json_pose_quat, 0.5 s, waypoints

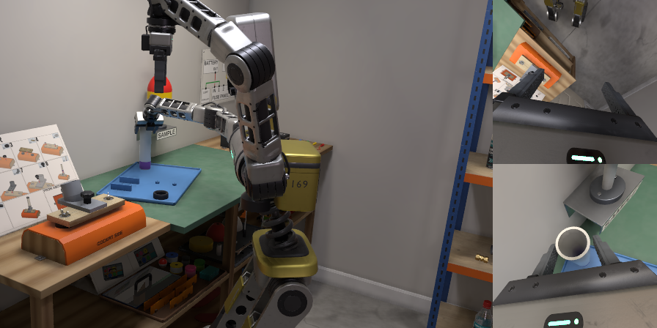R 418 -820 175, 21 -71 -67, -96 -29 0, 66. L 308 147 514, 0 0 -100, 0 100 0, 110. Base. Camera 241 1430 696, -11 -95 -28, -99 10 7
{"right": {"position": [0.418, -0.820, 0.175], "rotation": [0.240, 0.733, -0.547, 0.324], "gripper": 0.066}, "left": {"position": [0.308, 0.147, 0.514], "rotation": [0.000, 0.000, -1.000, 0.002], "gripper": 0.110}, "base": [0.000, 0.000, 0.000]}

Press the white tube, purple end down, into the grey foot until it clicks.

{"right": {"position": [0.421, -0.830, 0.164], "rotation": [0.240, 0.733, -0.547, 0.325]}}
